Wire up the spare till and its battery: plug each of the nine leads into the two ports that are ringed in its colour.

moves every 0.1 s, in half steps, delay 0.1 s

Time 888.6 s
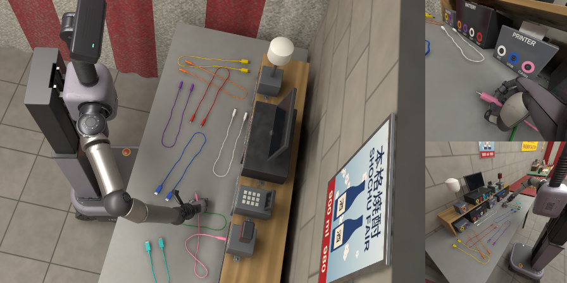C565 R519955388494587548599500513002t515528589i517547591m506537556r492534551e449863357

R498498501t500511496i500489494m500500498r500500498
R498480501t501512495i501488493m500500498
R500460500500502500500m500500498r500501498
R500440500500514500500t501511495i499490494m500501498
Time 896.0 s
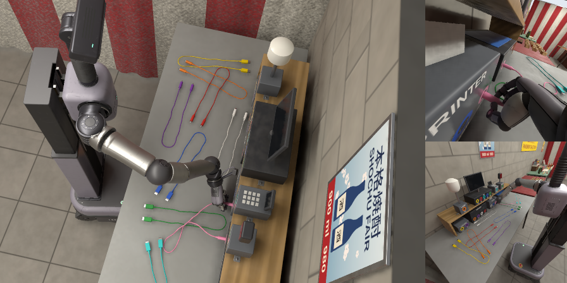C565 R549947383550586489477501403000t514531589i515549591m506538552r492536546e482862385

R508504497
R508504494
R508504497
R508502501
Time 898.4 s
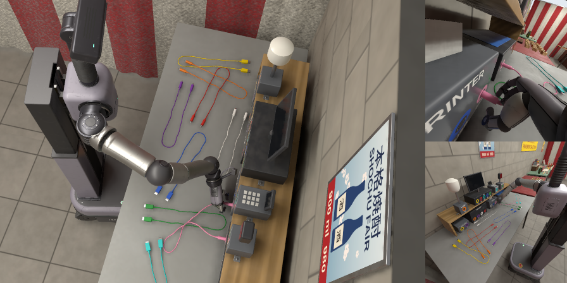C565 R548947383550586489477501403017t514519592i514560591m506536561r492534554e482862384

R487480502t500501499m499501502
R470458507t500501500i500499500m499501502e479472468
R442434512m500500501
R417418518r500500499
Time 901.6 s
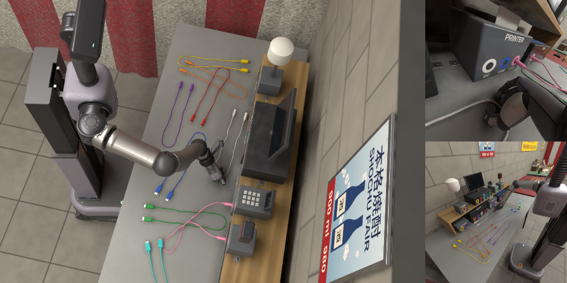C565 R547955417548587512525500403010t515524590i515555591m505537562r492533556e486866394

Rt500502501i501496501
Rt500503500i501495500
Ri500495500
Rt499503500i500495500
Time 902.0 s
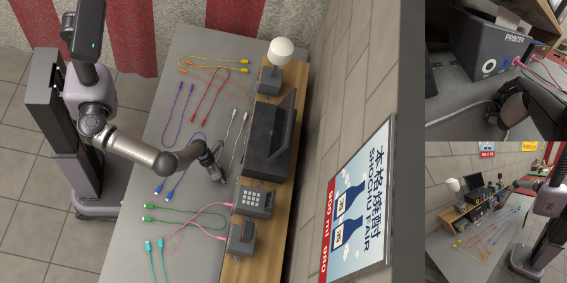C565 R547955416548587512525500403004t515526590i516549591m505537562r492533556e486866394

Ri500495500
Rt499503500i500496500
Rt499503500i500496500
Rt499504501i500496500
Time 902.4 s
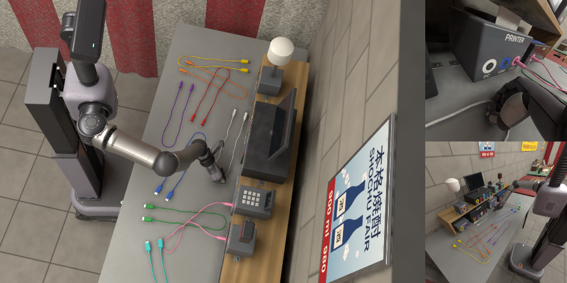C565 R547955416548587512525500403000t515528590i516545591m505536562r492533556e486866394

Rt500504501i501496500
Rt500504500i501496499
Rt499504500i501496498
Rt499500500i500499499
Rt499503498i500496497r500501499
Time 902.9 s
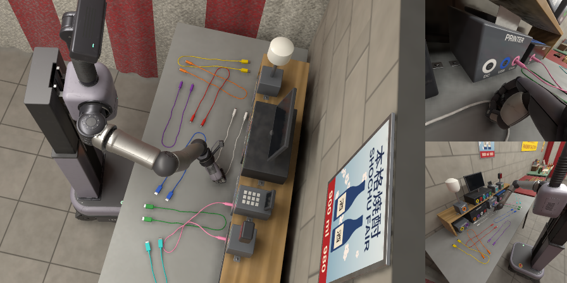C565 R547955416548587512525500403000t515531590i516543592m505537562r492534556e486866394

Rt500506496i501493495m500500497r500500497
Rt500509496i502491495
hold
Ri502492495m500500497r500500498
Rr500500498
Rm500500497r500500498
Rm500500497r500500498
Rr500500498
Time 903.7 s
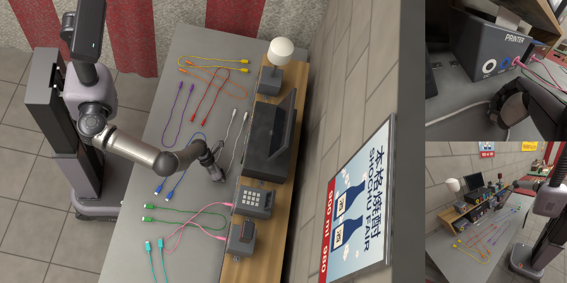C565 R547955416548587512525500403000t515531590i516542592m505537556r492534551e486866394

Rm500500498r500500498
R494504499m500500498r500500498
R475504496m500501498r500501498
R452504493
R432504488
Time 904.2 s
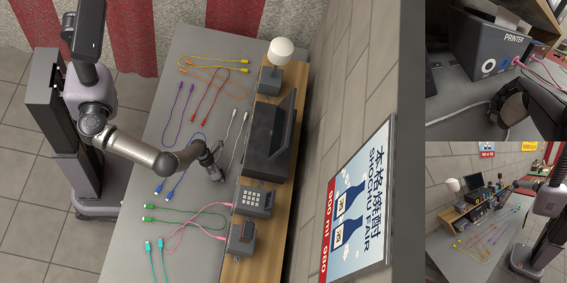C565 R545955416548587512525500403000t515531590i516542592m505538553r492534548e486865392

R418504483r500501499
R413504479e477494455
R412504475e474500454
R410504469r499501499
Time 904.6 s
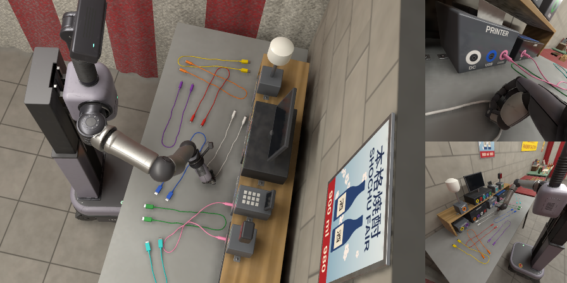C565 R534955414548587512525500403000t515531590i516542592m505538553r492535547e484864388

R411504463
R411504459
R411504456
R415504455
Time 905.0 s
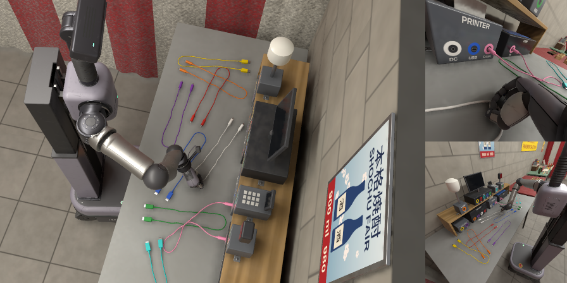C565 R520955408548587512525500403000t515531590i516542592m505538553r491536546e478863379

R423504459
R444504471
hold
hold
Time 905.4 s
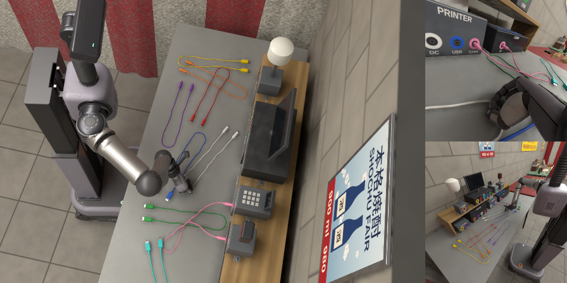C565 R511955403548587512525500403000t515531590i516542592m505538553r491536546e474862374

hold
hold
R494476499
R494446499t500506497i501495496m500500502r501499502
R498408501t500499499i500504499m500499506r501499504
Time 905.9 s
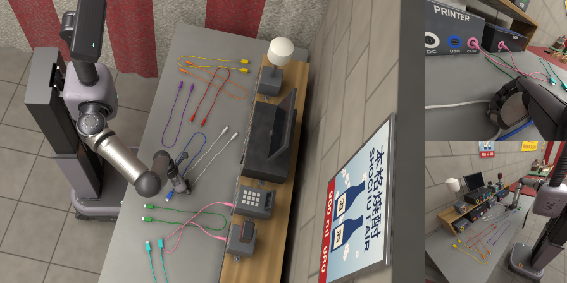C565 R510955402547587512525500403000t515531590i516542592m505538553r491536546e473862373

R498386504t499500500i499506500m500499505r501497506e453438455
R501376504t499490500i498515500m500499507r500498506e444440454
R507378512500496500500t499496501i499507501r500499505
R533400545500486500500t499490501i499510500m500500504
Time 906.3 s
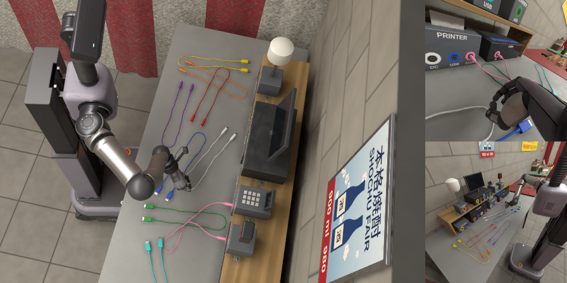C565 R510937402547587512525500403005t515527590i515552592m505536560r492533553e465851366

R561428584500476500500t500495500
R587458620500466500500
R605480641500460500500r500500501
R612492651500456500500t500499500
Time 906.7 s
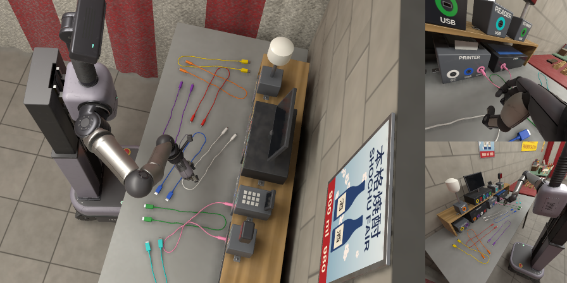C565 R517927412546587517534500406014t514521591i514558592m505537562r492533555e469846370

R615498654500454500500e578500607
R614502657500452500500e568510607
R612512654500452500500
R601546639502454499500
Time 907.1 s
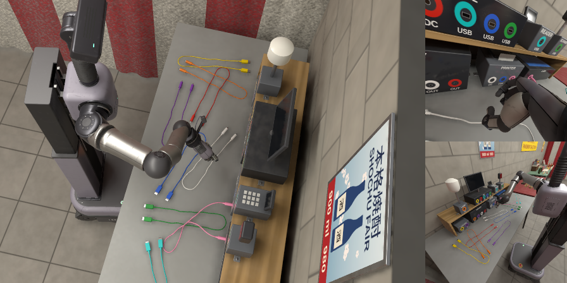C565 R535926435540588526555500417015t514520590i514559592m505537562r492533556e482845387

R589578618502460499500
R565592589502470499500
R546584563
R526558536
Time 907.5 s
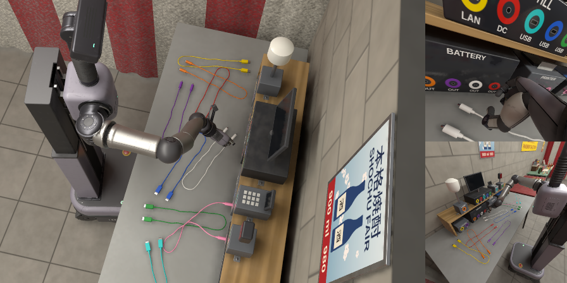C565 R550935454533588535572500431015t514520590i514559592m505537562r492533556e490853402

hold
hold
hold
R498500501
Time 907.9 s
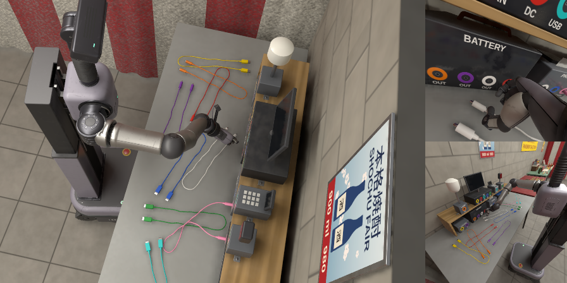C565 R554943459532587536575500433015t514520590i514559592m505537562r492533556e492859408

hold
R498502501
R501518502500498500500
R505538504500496500500
R509554509499494498500
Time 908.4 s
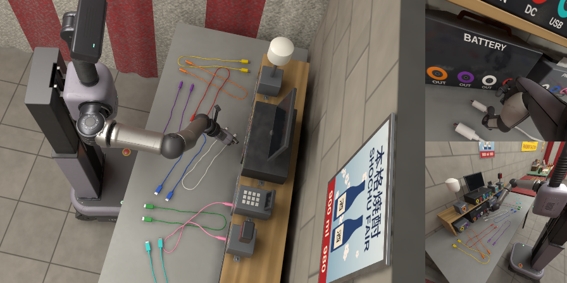C565 R554943459532587536575500433015t514520590i514559592m505537562r492533556e492859408

R511560512
R512556513
R511544515500498500500
R507528510
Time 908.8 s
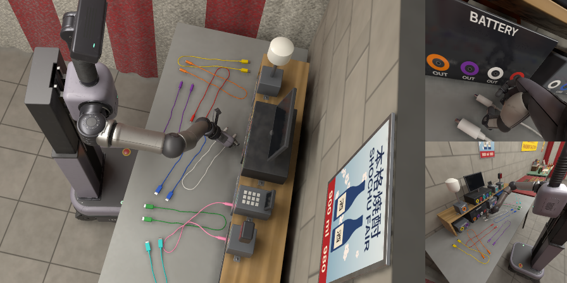C565 R556953460532587537576500435015t514520590i514559592m505537562r492533556e492867413

hold
hold
Rt500504500i500496500
Rt500505500i500495500
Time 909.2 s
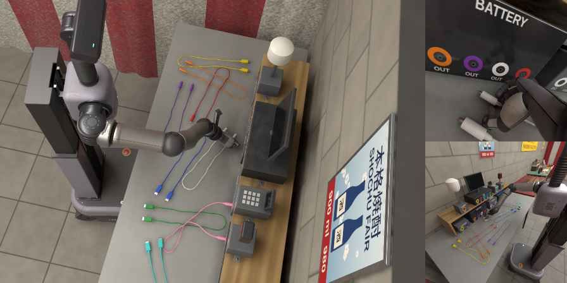C565 R557955461531587537577500436015t514520590i514558591m505537562r492533556e492868414

hold
Ri501495500
Ri501496500
Rt499502500i500496500
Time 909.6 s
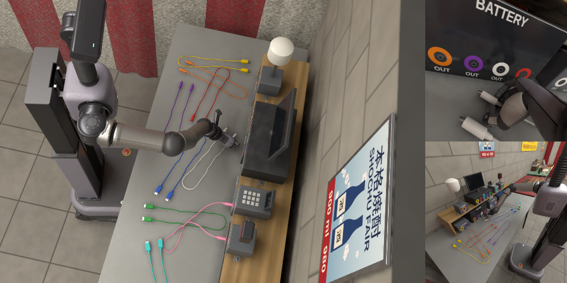C565 R557955461531587537577500436008t515524590i515554591m505537562r492533556e492868414

Rt499502500i500496500
Rt499503501i500496501
Rt499503501i500496501
Rt499501500i500499500
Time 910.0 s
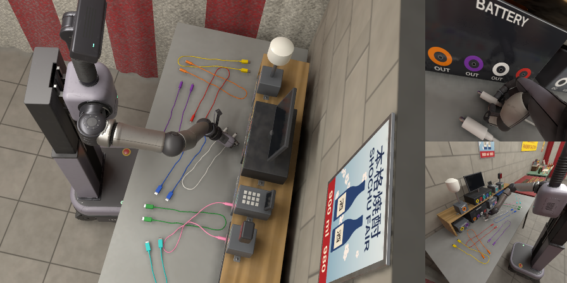C565 R557955461531587537577500436005t515526590i515549591m505537562r492533556e492868414

Rt500505498i501495497m500500498r500501498
Rt501510496i502491495m500500497r500500497
Rt501510496i502490495
Rm500500497r500500498
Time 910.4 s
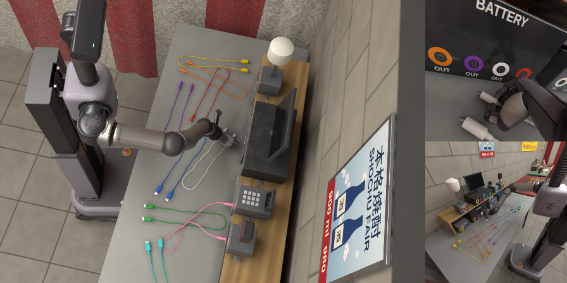C565 R557955461531587537577500436002t515527590i516548591m505537560r492534554e492869414

Rm500500497r500500498
Rt500510496r500500498
Rm500500497r500500498
hold
Rm500500497r500500498
R498500501t501511495i502490494r500500498
R498482501t501512494i502489493m500500498
